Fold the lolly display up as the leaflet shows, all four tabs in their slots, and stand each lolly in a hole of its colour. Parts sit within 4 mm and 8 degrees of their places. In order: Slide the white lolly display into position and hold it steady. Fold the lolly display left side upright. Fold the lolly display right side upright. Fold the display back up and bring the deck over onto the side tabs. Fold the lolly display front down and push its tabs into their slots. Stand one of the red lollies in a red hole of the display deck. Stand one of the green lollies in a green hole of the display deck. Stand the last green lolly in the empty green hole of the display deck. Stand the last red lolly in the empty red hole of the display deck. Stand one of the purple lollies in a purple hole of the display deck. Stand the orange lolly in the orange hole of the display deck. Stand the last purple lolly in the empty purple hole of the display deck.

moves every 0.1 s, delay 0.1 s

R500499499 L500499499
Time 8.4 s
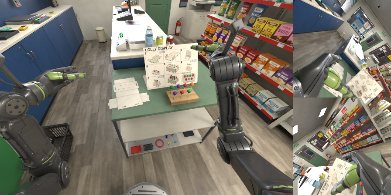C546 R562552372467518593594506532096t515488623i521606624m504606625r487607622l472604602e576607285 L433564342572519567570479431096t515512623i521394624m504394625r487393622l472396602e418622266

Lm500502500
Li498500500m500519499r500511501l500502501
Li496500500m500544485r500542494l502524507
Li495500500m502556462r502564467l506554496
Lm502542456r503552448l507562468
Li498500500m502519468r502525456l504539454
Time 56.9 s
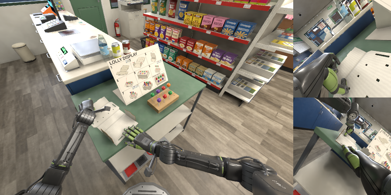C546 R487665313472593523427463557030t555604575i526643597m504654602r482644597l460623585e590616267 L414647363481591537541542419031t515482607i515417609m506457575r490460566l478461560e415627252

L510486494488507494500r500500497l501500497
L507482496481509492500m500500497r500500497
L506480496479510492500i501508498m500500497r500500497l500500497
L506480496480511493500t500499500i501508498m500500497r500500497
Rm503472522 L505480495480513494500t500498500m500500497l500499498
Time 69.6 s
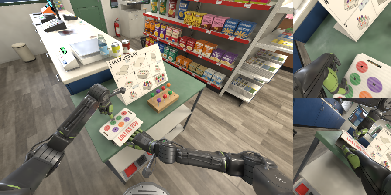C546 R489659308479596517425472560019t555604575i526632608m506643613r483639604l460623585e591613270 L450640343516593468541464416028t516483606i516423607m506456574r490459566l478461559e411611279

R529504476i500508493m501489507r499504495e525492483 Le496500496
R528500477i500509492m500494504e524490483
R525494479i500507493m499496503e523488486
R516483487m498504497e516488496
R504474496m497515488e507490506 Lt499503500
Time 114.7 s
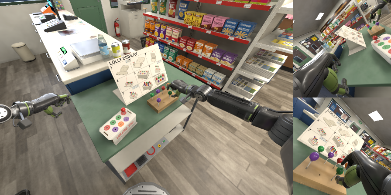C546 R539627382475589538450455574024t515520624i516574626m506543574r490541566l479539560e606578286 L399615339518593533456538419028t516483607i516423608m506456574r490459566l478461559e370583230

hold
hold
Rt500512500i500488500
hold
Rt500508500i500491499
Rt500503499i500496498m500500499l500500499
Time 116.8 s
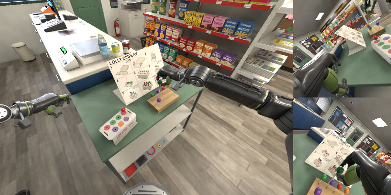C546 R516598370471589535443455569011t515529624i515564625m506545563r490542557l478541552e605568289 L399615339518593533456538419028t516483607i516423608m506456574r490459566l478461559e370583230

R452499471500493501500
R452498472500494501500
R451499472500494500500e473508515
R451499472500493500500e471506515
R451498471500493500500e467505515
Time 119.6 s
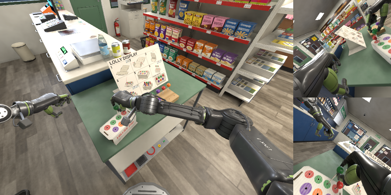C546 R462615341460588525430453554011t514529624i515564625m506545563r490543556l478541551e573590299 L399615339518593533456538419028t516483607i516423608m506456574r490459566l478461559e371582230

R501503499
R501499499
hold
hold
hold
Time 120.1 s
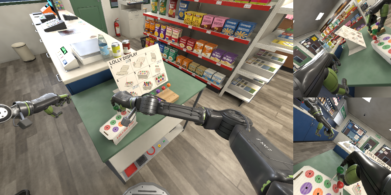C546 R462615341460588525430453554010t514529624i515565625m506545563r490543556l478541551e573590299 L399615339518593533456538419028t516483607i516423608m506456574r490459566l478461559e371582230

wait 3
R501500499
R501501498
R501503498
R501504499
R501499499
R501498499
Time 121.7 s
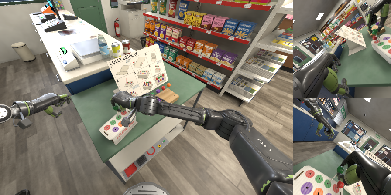C546 R462615341460588525430453554010t514530624i515565625m506545563r490543556l478541551e573590299 L399615339518593533456538419028t516483607i516423608m506456574r490459566l478461559e371582230

R501496497
R501498497
hold
hold
hold
hold
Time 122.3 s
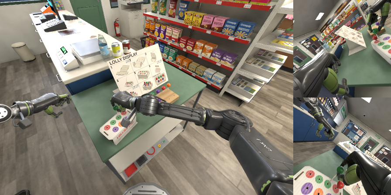C546 R462615340460588525430453554010t514530624i515565625m506545563r490543556l478541551e574590299 L399615339518593533456538419028t516483607i516423608m506456574r490459566l478461559e371582230

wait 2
R501500499
R501502499
R501502499
R500502499t502510497
R500503499
R501503499
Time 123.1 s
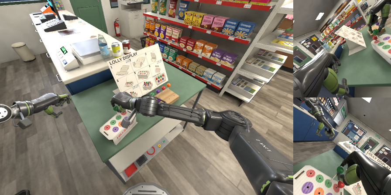C546 R462616340460588525430453554010t515530624i515565625m506545563r490543556l478541551e573591299 L399615339518593533456538419028t516483607i516423608m506456574r490459566l478461559e371582230

R501502499
hold
hold
hold
R501505500499500500500
R501513501
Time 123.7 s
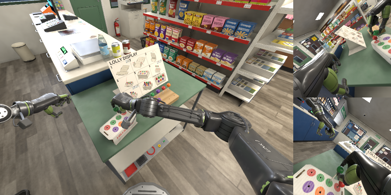C546 R462617340460588525430453554010t515530624i515565625m506545563r490543556l478541551e573592298 L399615339518593533456538419028t516483607i516423608m506456574r490459566l478461559e371582230

R501518501498500500500
R500518500
R500516499
R501512499
R501508499
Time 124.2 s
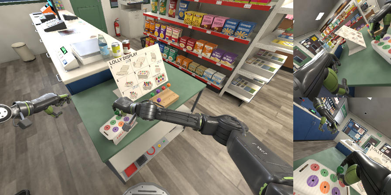C546 R462626341460589523430454555010t515530624i515565625m506545563r490543556l478541551e572596296 L399615339518593533456538419028t516483607i516423608m506456574r490459566l478461559e371582230

R501505499
hold
hold
hold
R501500499
R501501499
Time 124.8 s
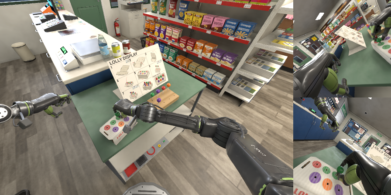C546 R462629341460589523430454555010t515530624i515565625m506545563r490543556l478541551e572597295 L399615339518593533456538419028t516483607i516423608m506456574r490459566l478461559e371582230

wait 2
Rt500505499i501495499
Rt500499500i500499500
Rt500498500i500502500
Rt500496500i500504500
Rt500496500
Rt500496500m500500501r500500501l500500501
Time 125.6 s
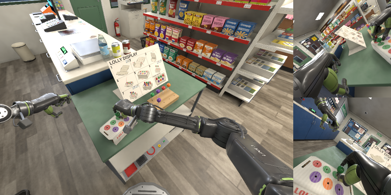C546 R462630341460589523430454555015t515527624i515569625m506545563r490543556l478541551e572598295 L399615339518593533456538419028t516483607i516423608m506456574r490459566l478461559e371582230

R501498499500500500500t500497500m500499505r500500503l500499503
Rt500498500i500501500m500498507r500499504l501497504
R502495499m500499508r500498507l501499504
R505488497t500499500m500500503r500499504
R507480496m500500502r500500504l500500502
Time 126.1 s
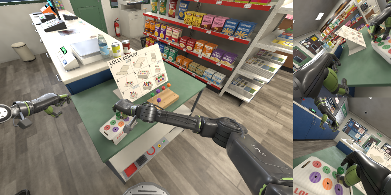C546 R462629341460589523430454555019t515523624i515571625m506543571r490541562l478539555e572597295 L399615339518593533456538419028t516483607i516423608m506456574r490459566l478461559e371582230

R509475494m500500502r500500502l500500502
R516476502500498500500r500500502e516477508
R530480517501495499500m500500502r500500502l500500502
R538486526501493499500m500501502r500500502
R539493527500493500500r500499501
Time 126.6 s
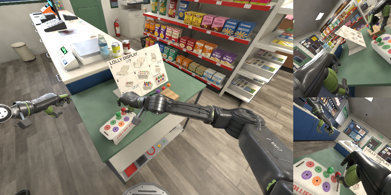C546 R472618344460589522427454551019t515523624i515571625m506543573r490541565l478540558e581587298 L399615339518593533456538419028t516483607i516423608m506456574r490459566l478461559e371582230

R535497524500493500500l501500501
R527498518501494499500
R518498512
R510500506499498500500l500500501e482442511 Le500501500
R511500507e470430510
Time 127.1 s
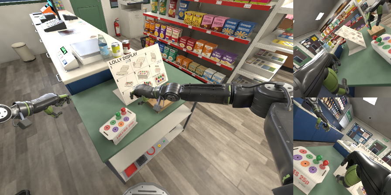C546 R486616355458589519422454543019t515523624i515571625m506544574r490540566l479539559e588561302 L399615339518593533456538419028t516483607i516423608m506456574r490459566l478461559e370583230

R516497510500499499500e473446505
R516498508501499499500e484472501
R514500507501498500500e489487501
R512500506500498500500e491492501
R511499506500498499500e495494500
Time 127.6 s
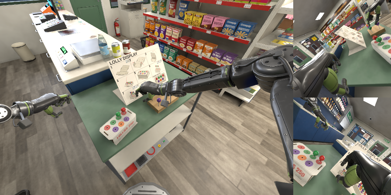C546 R494616360457589518421454540019t515523624i515571625m506544574r490540566l479539560e577537304 L399615339518593533456538419028t516483607i516423608m506456574r490459566l478461559e370583230

R518498512501497499500e496497501
R534497525501494500500e498502501
R545499532501492500500e501512502
R548505533501492499500e502526505
R538506526501493499500e501528504
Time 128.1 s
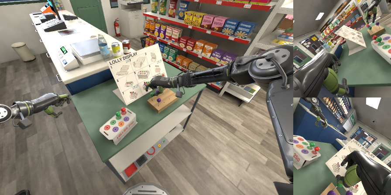C546 R509615371457589516417454531019t515523624i515571625m506544574r490540566l479539560e577539305 L399615339518593533456538419028t516483607i516423608m506456574r490459566l478461559e371583230

R519503512
hold
hold
hold
hold
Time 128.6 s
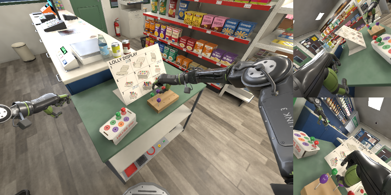C546 R516617376457589514415455527020t515523624i515571625m506544574r490540566l479539560e577546306 L399615339518593533456538419028t516483607i516423608m506456574r490459566l478461559e371583230

hold
hold
hold
R494508502t500497500i500503500
R487517505e488524506
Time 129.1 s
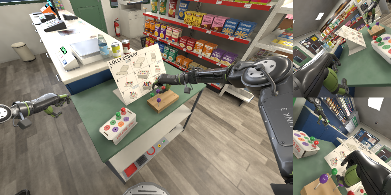C546 R516617377457589514415454527020t515523624i515571625m506544574r490540566l479539560e577546306 L399615339518593533456538419028t516483607i516423608m506456574r490459566l478461559e370583230

R486520505i500502500e491528504
R491517503e493523502
R495512501e496518501
R497507500
R499503499
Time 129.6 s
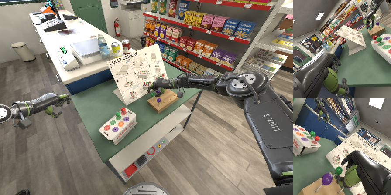C546 R510627379457589514415455527024t515520624i515574625m506544574r490540566l479539560e573557307 L399615339518593533456538419028t516483607i516423608m506456574r490459566l478461559e371582230

R499501499
hold
hold
hold
Rt500511500i500489500
hold
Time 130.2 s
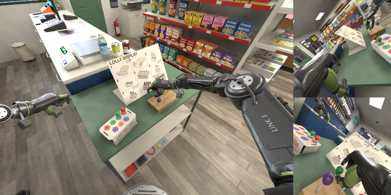C546 R510628379457589514415455527023t515520624i515574625m506544574r490540566l479539560e573559307 L399615339518593533456538419028t516483607i516423608m506456574r490459566l478461559e370583230

Rt500511500i500489500
Rt501503500i501496499m500500499l500500499
Rt501506498i501493497m500500497r500500497l500500498
Rt501508497i501492497l501500497
Rt501511497i501491497m500500497r500500497
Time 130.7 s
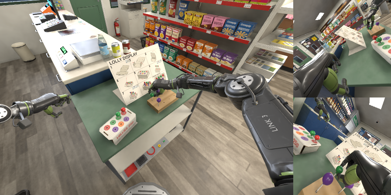C546 R510627379457589514415455527010t515529624i515563625m507544573r490540564l478539558e573559307 L399615339518593533456538419028t516483607i516423608m506456574r490459566l478461559e370583230

Rm500500497r500500497l501501498
Rm500500497r500500497l501500498
Ri501491498m500500497r500500497l500500498
Rm500500497r500500497l500500498
Rm500500497l500500498
Rm500500497r500501498l500501498
hold
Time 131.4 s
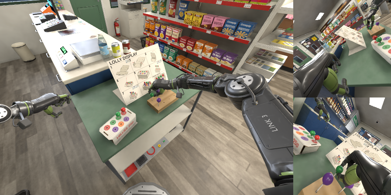C546 R510627379457589514415455527010t515529624i515563625m507544566r491540559l479540554e573559307 L399615339518593533456538419028t516483607i516423608m506456574r490459566l478461559e370583230

Rt501511497m500500497r499501498l500501498
R501496499
R501492499e505499498
R501483499i502490497m500501499r500502499l500501499e509495498
R501475499e509488498
R501463499e512482497
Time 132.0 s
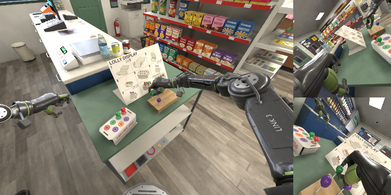C546 R510622379457589514415455527010t514530624i515563625m507545563r490542556l478542551e576556307 L399615339518593533456538419028t516483607i516423608m506456574r490459566l478461559e370582230

R501451499e512474496
R495449494500501500500
R484456484500503500500
R473470473500505500500
R465486466500506500500
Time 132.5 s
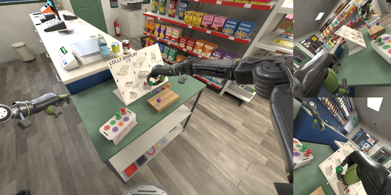C546 R506601376457589515416454529010t514530624i516563625m507545562r490543556l478542551e581542304 L399615339518593533456538419028t516483607i516423608m506456574r490459566l478461559e370583230

R460496463500506500500
R458499462500507501500
R459499462500507501500
R459499461500507500500
R458498461500507500500
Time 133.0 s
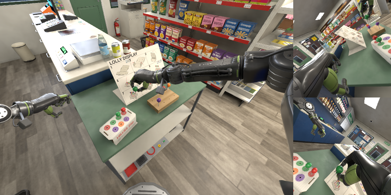C546 R485598358459589520420454540010t514530624i516563625m507545562r490543556l478542551e582536302 L399615339518593533456538419028t516483607i516423608m506456574r490459566l478461559e370583230

R458499462500507500500
R459501462500507500500
R460504463500507500500
R467515470500506501500
R481534482501504501500
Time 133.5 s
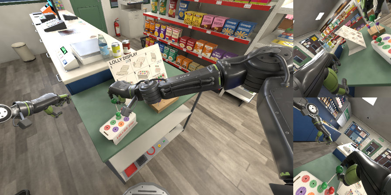C546 R461599338462589525426455550010t514530624i516563625m507545562r490543556l478542551e569541307 L399615339518593533456538419028t516483607i516423608m506456574r490459566l478461559e371582230

R493538492e488538505
R499524497t503511497e494520502
R501509499500500500500e496507501
Re498503500
hold
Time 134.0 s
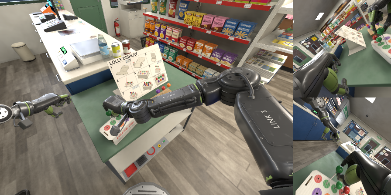C546 R456613333463589527428454553010t516529624i516563625m507545562r490543556l478542551e563555309 L399615339518593533456538419028t516483607i516423608m506456574r490459566l478461559e371582230

hold
hold
Rt500511497
hold
hold
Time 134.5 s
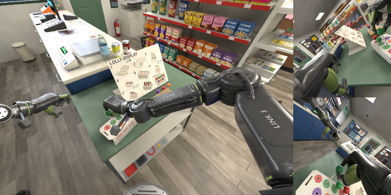C546 R456613333463589527428455552010t516530624i516563625m507545562r490543556l478542551e563555309 L399615339518593533456538419028t516483607i516423608m506456574r490459566l478461559e371582230

R500500503
R499502506
R500502504
hold
R501499500
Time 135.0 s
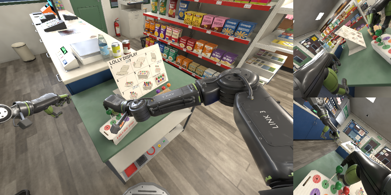C546 R455614335463589527428455552010t515530624i516563625m507545562r490543556l478542551e563556309 L399615339518593533456538419028t516483607i516423608m506456574r490459566l478461559e371582230

R501499499
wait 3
R500499498
R499499497
R499499497
hold
